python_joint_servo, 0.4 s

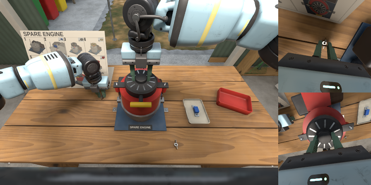R joints 126 12 -92 87 -79 91 -104, 492 -6 236, 0 -1 -100, -2 -100 1, 43. L joints 103 33 -96 80 83 -76 48, 569 202 26, 0 -1 -100, -1 -100 1, 18. Torso joints 422. Base. Head 0 52. Camera 182 0 543, 62 0 -79, 0 -100 0
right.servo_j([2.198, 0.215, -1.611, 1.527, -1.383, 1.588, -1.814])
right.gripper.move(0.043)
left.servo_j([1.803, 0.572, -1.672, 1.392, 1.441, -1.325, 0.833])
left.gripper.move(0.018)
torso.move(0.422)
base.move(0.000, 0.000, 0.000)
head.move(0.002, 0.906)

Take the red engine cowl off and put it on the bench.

right.servo_j([2.250, 0.251, -1.568, 1.542, -1.335, 1.647, -1.814])
right.gripper.move(0.027)
left.servo_j([1.904, 0.594, -1.610, 1.492, 1.497, -1.460, 0.810])
left.gripper.move(0.057)
